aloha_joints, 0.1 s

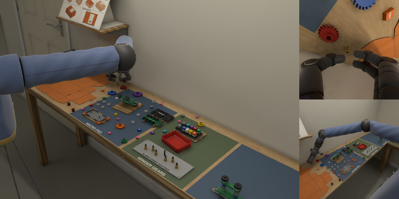R joints 88 -4 -101 69 -48 11 14, 798 413 832, -2 53 -85, -89 38 25, 19, tips 0 -21 158, 15 20 160, -15 20 160. Torso joints 647. Base. Camera 224 -1321 1699, 37 79 -49, 91 -42 1
[1.528, -0.066, -1.761, 1.213, -0.845, 0.185, 0.236, 0.12, 0.000, -0.021, 0.158, 0.015, 0.020, 0.160, -0.015, 0.020, 0.160, 0.647, 0.000, 0.000, 0.000]

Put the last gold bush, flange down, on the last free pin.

[1.515, -0.069, -1.769, 1.202, -0.837, 0.183, 0.226, 0.08, 0.000, -0.016, 0.158, 0.015, 0.016, 0.160, -0.015, 0.017, 0.159, 0.647, 0.000, 0.000, 0.000]
